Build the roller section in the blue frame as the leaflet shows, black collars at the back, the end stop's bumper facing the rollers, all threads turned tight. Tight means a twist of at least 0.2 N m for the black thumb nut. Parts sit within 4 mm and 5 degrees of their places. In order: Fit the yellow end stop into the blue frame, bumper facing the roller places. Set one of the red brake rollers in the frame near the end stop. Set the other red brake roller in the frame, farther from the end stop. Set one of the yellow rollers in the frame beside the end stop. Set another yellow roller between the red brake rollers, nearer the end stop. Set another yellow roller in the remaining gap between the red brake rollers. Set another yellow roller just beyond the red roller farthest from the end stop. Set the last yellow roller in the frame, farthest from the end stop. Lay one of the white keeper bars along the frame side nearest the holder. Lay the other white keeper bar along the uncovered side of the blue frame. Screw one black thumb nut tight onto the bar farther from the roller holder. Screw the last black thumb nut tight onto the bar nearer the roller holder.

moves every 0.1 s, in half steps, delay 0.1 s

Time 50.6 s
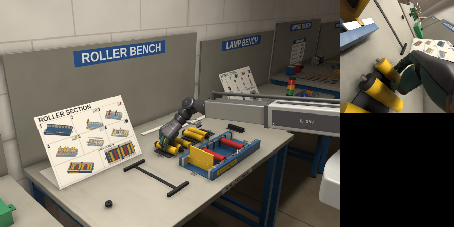C521 R498663580475594523433501426024t514527621i524566623m507565622r492530573l484531564e547612575

R514426493497500502500t505523492i498485496m499491497r500499496l500499496
R537416480494500506500t504518494i499488497m500494498r500499496
R561422466490500509500t503514496i498489498m500496499r500499496l500500498
R581440453488500511500t502512497i498491498m500497499r500499496l500501498
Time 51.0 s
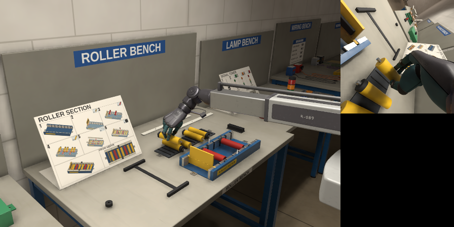C521 R504647576472594520433496426025t515526622i524566623m506566622r492528568l483530559e552600574

R595460444488500511500i498490498
R603480438488500508500t503515496i499489498m500495499r500500497
R605498437488500508500t503519494i498488497m499494498
R601516439488500511500t503521493i498487497m499493498
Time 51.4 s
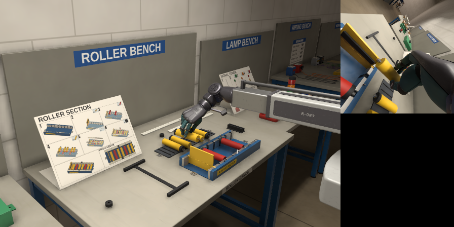C521 R525640563465593512433484427025t515525622i524566623m507565622r492528565l483531557e574595564

R593530445488500511500r499501498
R575544457490498507500t503521493
R554554469493498504500t503522493i498486497
R528548484494500502500
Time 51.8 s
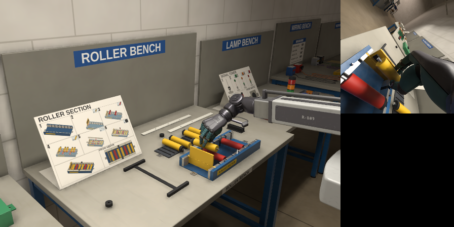C521 R543647551458591506435474429025t515525622i524566623m506565622r492528564l483531557e596603553

R509536496497500499500m500493497
R501518502t503520493i498487497m500494497
Rt503519494i499488497m500495498
Ri499489497
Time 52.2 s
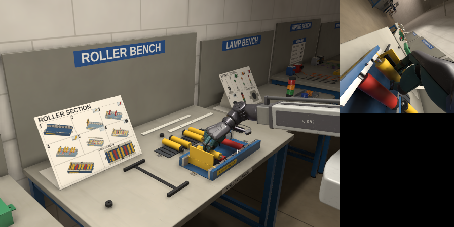C521 R545653550457590504435473429025t514525622i524565623m506565622r492528564l483531557e599610552

Ri498488497
R498502501t504521493i498487497m500494498
R497506499t504523492i497485497m500493498
R497512495500502500500t504524491m500492497
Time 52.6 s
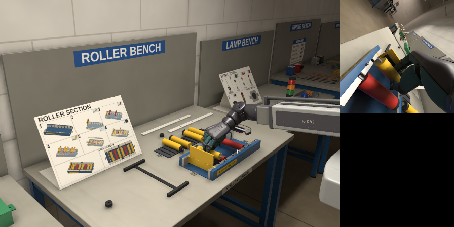C521 R545654549458590504435473429025t515526622i524566623m506565622r492528564l483531557e599610552

R494518492501502502500
R493522493501502502500t503522492m499493497
R496520498t503521493i499487497m499494498
R500516500t503520493m500495498
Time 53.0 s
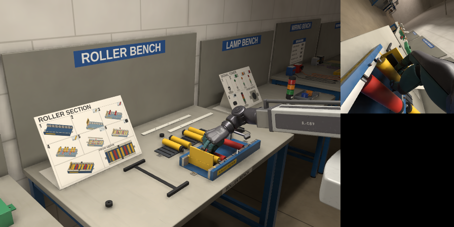C521 R544658548457590505434473430024t515525622i523565623m506564622r492528564l483531557e599613550

R500510500t503520494i499488498m500496499
Rt503519494i498489498m500497499
Rt503518495i498490498m500498499
Rt503516495
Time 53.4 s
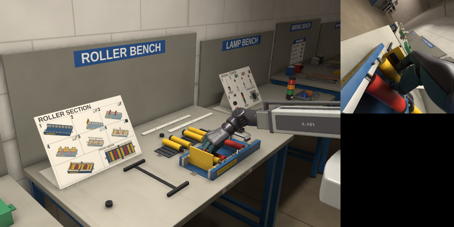C521 R544659548457590505434472430025t514525622i524565623m506564622r492528564l483531557e599615550

Rt503515495i499491498m500499499
hold
Rt503515496
Rt503517495i498490498
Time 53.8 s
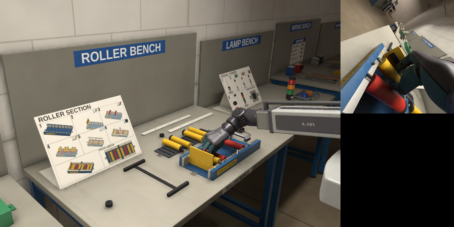C521 R544659548457590505434472430025t514525622i524565623m506564622r492528564l483531557e599615550

Rt502511497i499494499r500500499
R497500499t500502500i500499500m500499500r500500499
R497498499t500499500i500501500m500501500r499500500l499500500
R498498501i500501500r499500500l499500500
R499492503t500500499i500501500m500503500r500500499l501500500
R503482508t500499500i500501500r501500500l501500500
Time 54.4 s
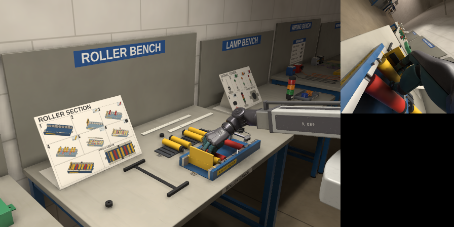C521 R544659548457590505434472430027t514523622i524566623m506564623r491528565l482531556e599615550

R503470515t500498500i500502500m500505500
R497458528503500498500t501500500i500504500m500504500r500500503l500501504
R480456545507500496500t501502500r499502509l500500506
R452472561509500492500l500500510
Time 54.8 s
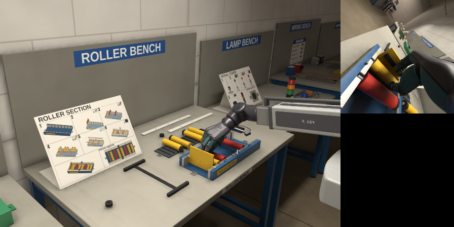C521 R544652551457590506434474429031t514522622i524568624m506568623r492528565l483531557e599609552

R429488574509498489500t500502500r500501505l500500506
R416496583512498489500r500501504l500501508
R411502586513500491500t500501500r500501503
R408504586513500491500r500501503
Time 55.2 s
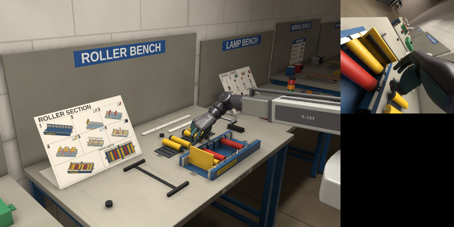C521 R531649566464593512433484427031t515524622i524570623m506570623r492530574l482531566e582603565

R414510580512500489500r500501502
R425518572513498491500l500501502
R443522558513498494500
R464522536508500497500
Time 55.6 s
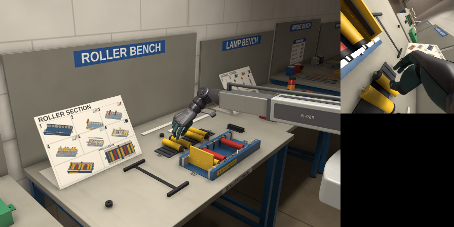C521 R512651584472594521433496426030t515525622i524570623m506570623r492532578l482532570e561602580

R483516518
R494508509
R499502503500500500500
hold
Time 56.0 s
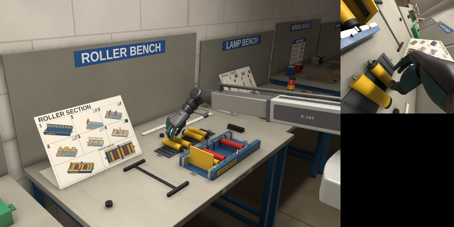C521 R507654590473593524433500425030t515525622i524570623m506570623r492532579l482532570e555604584

hold
hold
R501506502500502500500t500499500i500501499m500502500
R501514502t500497500i500503499m500504500
R501526502502502499500
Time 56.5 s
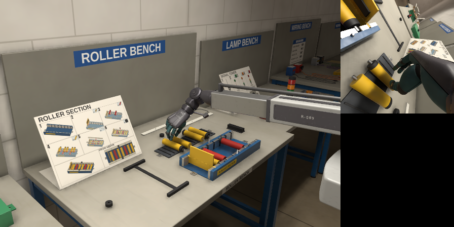C521 R507655589473593524433500426030t515525622i524571623m506570623r492532579l482532570e555605583

R501536502i500502500
R501534502500502500500
R501530502
R503524501
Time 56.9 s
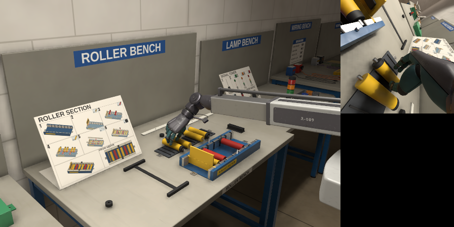C521 R507662589474593525432501427036t515522622i524573623m506573623r492532579l482532570e555611583

R501514502
R501506502
hold
hold
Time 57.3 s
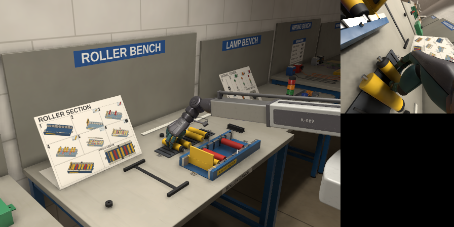C521 R507665589474593525432501427036t515522622i524573623m506574623r492532579l482532570e555614583

Rt500502500m500499500
Rt500505500i500497500m500495500
hold
Rt500504500i500497500m500495500
Rt500499500i500497500m500495500
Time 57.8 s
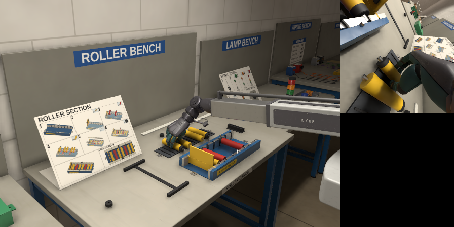C521 R507665589474593525432501427030t515525622i524571623m506570623r492532579l482532570e555614583

Ri500497500m501500500
Ri500496500m500501500
Ri500496500
Rt501509498i499498500m500495499r500499499
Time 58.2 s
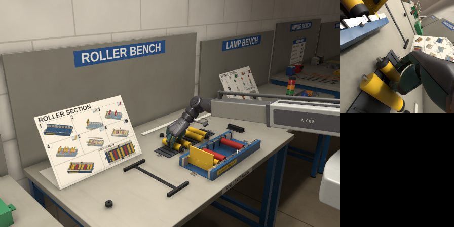C521 R507665589474593525432501427030t515523622i524568623m506569623r492532579l482532570e555614583

Rt502524492i498491498m500487496r500499496l501499497
Rt504537484i497483495m499480492l501499496
Rt505538482i498480494m499480491r500499496l502499496
R500498500i498479494m499479491r500499496l502499496
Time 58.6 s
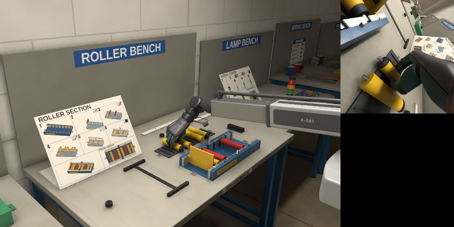C521 R507665589474593525432501427025t515527621i523567623m506567623r492531576l483531567e555614583

R500488500t505537482r500499496l501499496
R501474502t505536483i497480494m499480491r500499496l501499496
R501456502500506500500t504533485i497482495m499482492r500499496l501499496
R504444499500514500500t504529488i497485496m498484494r500499496l501500497
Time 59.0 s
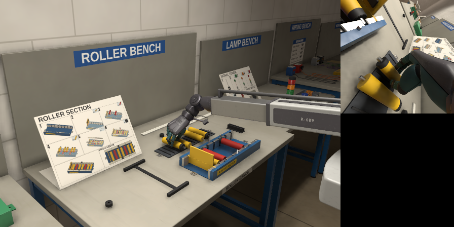C521 R507662589474593525431501427025t515527622i524567623m507566623r492530572l484530562e555611583

R511450495500526500500t503526490i498488497m498486495r500499496l500500497
R514460493501540502500t503523492m499487495r500499496
R519470492501546502500t503521493i499489498m500489496r500499496l500501498
R519476492500548500500t502520494i499490498r500500496
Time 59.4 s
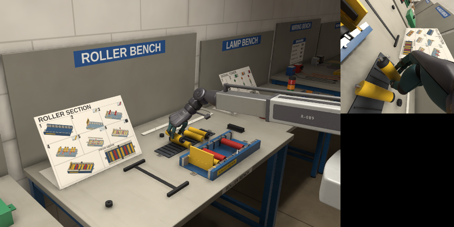C521 R510652588481593531416501446025t515526622i524567623m506566623r492528568l483530559e559602576

R516482492500552500500t502519494m499490496l500501499
R516486492500554500500r500500497
R518488490500554500500t502520493r500500497
R520490491501556502500t502522492i499489497m500489496
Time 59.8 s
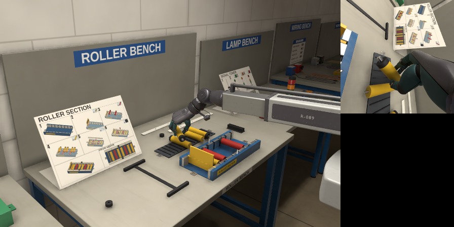C521 R514648586495593535401501483026t515526622i524567623m506566623r492528565l483531557e563599563

R525492490501558502500t502524491i499488497m500488495
R528492488500558500500t502526491i498487497m500487495
R530492487500556500500t503529488i498485496m499485494
R535494488501556497500t503530488
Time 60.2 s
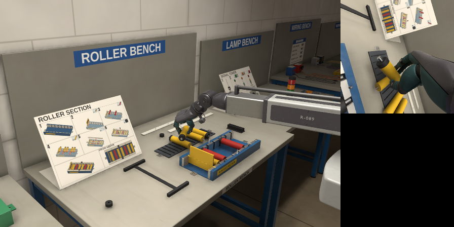C521 R520646584509593535404500526025t515526622i524567623m506566623r492528564l483531556e564597550

R539496486501558497500t503529488
R543496485500558500500t503528489
R547498483500558500500
R551500483501558497500t502527490i498487497m500487495
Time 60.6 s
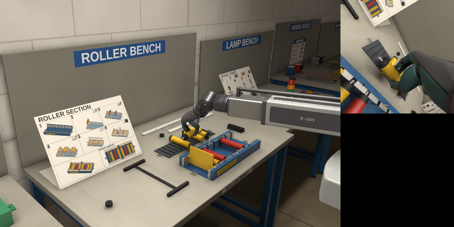C521 R529645580522593528424499565025t515526622i524567623m506566623r492528564l483531556e564596540

R554500483501558497500t502526490
R555500482499558498500t502525491i498488497
R554502483499558498500t502524491m500488495
R552502484498558497500t502523491i499488497
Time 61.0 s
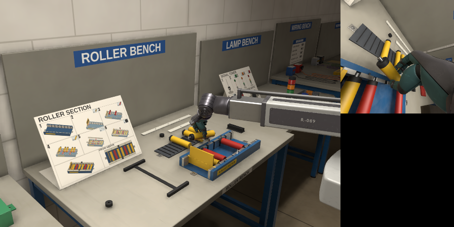C521 R541645575532594516459499591025t515526622i523567623m506566623r492528564l483531556e563596533

R546502486498558497500t502523492i499489497m499489496
R540502488499558498500
R537504490499558498500t502524491i498488497m499488495
R533504492498558497500t502526490i498487497m500487495
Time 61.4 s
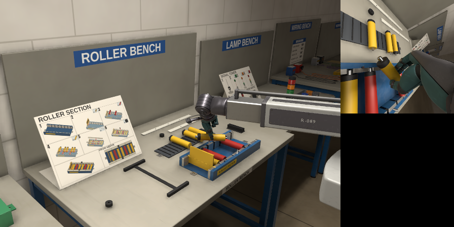C521 R551645571535594501501499600025t515526622i524567623m506566623r492528564l483531556e560596532

R527504494498558497500t502527489i498486496m500486494
R524506496496556498500t502529488i498485496m500485494
R519508497496552498500m499485494
R518510498498548497500t503529488
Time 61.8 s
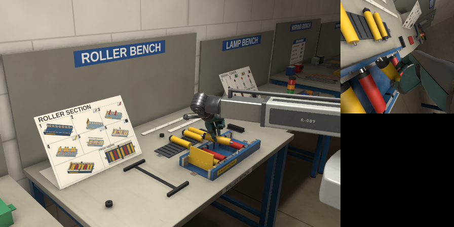C521 R557646569532594486543499590025t515526622i523567623m507566623r492528564l483531556e555597537

R519516497499540498500
R519526497497534499500
R513528498497522499500
R506526501t503528489m500486494
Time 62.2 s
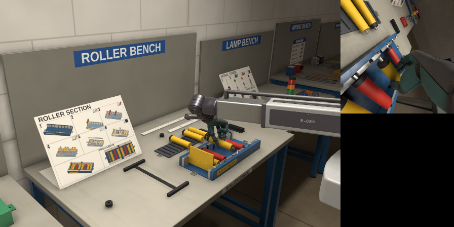C521 R560651568527594477566500575025t515527622i523567623m506566623r492528564l483531556e553600543

R503516501
Rt503527490i499486497
hold
hold
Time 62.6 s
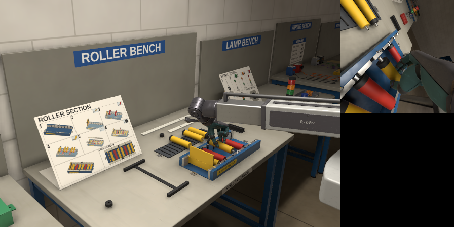C521 R561654567526593476568500574025t515526622i524567623m507566623r492528564l483531556e553603544

R499508503498500497500t502524491i498488497m499487495
R498518504497500495500t502523492i498489497m499488495
R498524504t502522493i499490498m499489496
R499526503497500499500t502521493
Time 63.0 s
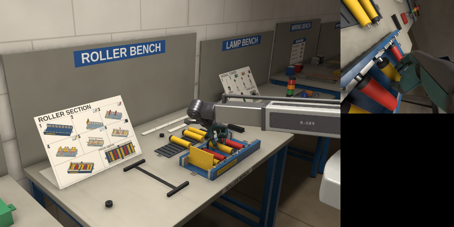C521 R560656568529592475568499574025t515526622i524567623m506566623r492528564l483531556e552606545

R499524503
R499518503
Rt501521493
R501502502
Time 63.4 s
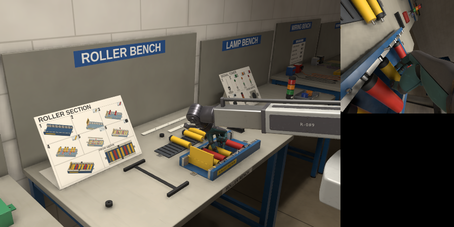C521 R560661568529592474568500574025t515526622i524567623m506566623r492528564l483531556e552610546

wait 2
Rt501511497i499495499m500494498r500500499
Rt501500500i500499500m501500500r500500501
Rt500499500i500501500m500501500r499500500
Rr500500499
Rt499500500i500501500m499501500r500500499
Rt500499500i500501500m500501500
Rt500495500i500505500m500505500r500500501
Rm500505500r499501505l499501504
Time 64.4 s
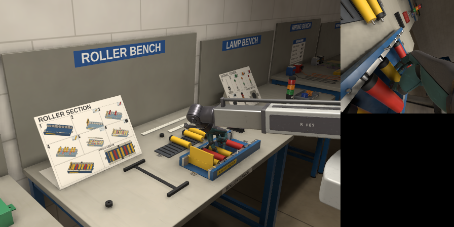C521 R560661568529592474568500574031t515523622i524570623m506569623r492528564l483531557e552610546

Rt500498500i500503500r499501505l500500506
Rt500501500r499503507l500500510
R499492503i499500500r500502508l500500506
R499480503r500501507l500500503
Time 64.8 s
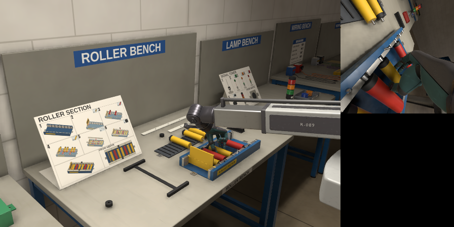C521 R560661568529592474568500574037t515521622i524573623m506573623r492530572l482531564e552610546

R498470504500496500500r500501504l500500504
R493462504499490498500l500501505
R488464508499478498500
R485472510499464498500r500500501
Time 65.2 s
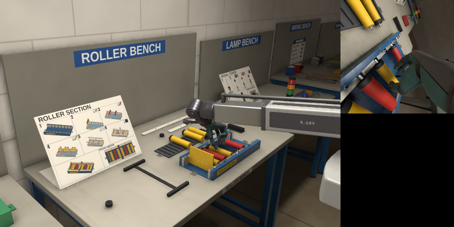C521 R559654568531592475563500578037t515522622i523574623m506573623r492532577l482531569e551605545

R483484511499454498500
R479490512498446497500
R476492514498442497500
R475496517501442497500
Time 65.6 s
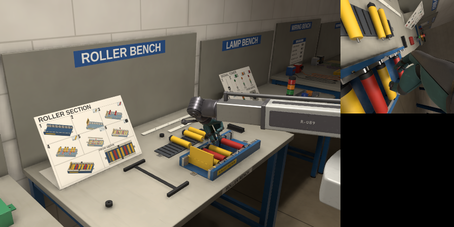C521 R555650571540591487531500595037t515522622i523574623m506573623r492532579l482532570e552601539

R473500518501442497500
R471502517501442497500
R472502516501442497500
R473500518502440499500
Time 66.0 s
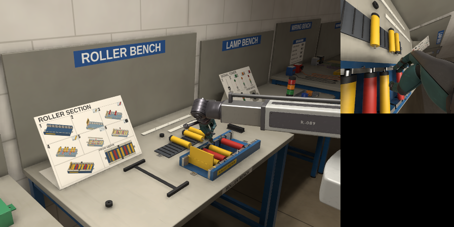C521 R549650575544589506487500599037t515522622i523574623m506573623r492532579l482532570e556601535

R473500518500442500500
R473502518502442499500
R473502518502442499500
R476502518502442499500
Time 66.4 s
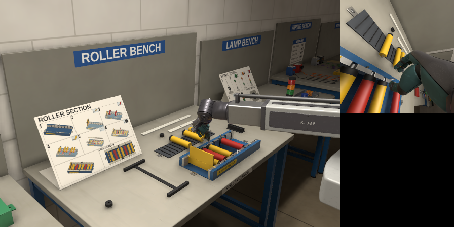C521 R543650579540588525445500584037t515522622i523574623m506573623r492532579l482532570e562601534

R475502520502442499500
R471502522502442499500
R469502526503440501500
R467504527503440501500
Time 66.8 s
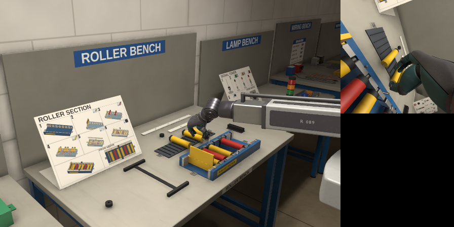C521 R536650584527587542415501552037t515522622i523574623m506573623r492532579l482532570e569602538

R466504528503442501500
R469504528501442502500
R470504527501442502500
R472504526501442502500
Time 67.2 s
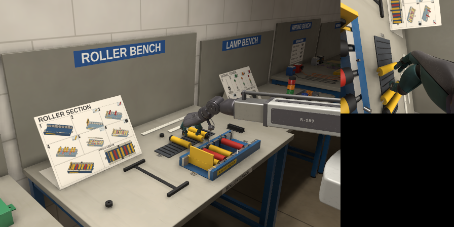C521 R528650590506586551400502510037t515522622i523574623m506573623r492532579l482532570e573603548

R475506524501442502500
R478506522502442503500
R480506521502442503500
R482508519501442502500
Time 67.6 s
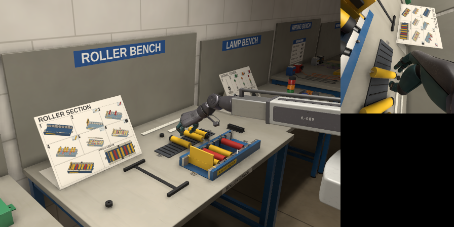C521 R522651594483584551406501466037t515522622i523574623m506573623r492532579l482532570e574604563

R485508520501444502500
R488508518499450503500
R487510513499462503500
R489510512499476503500
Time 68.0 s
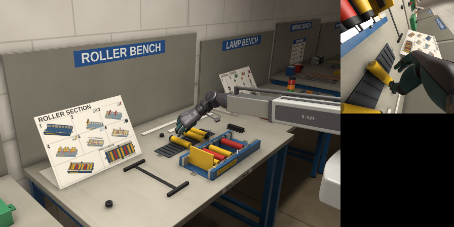C521 R518653597463583541426501432037t515522622i523574623m506573623r492532579l482532570e572606578

R493508507498488501500
R498504504
hold
R501500502500500500500
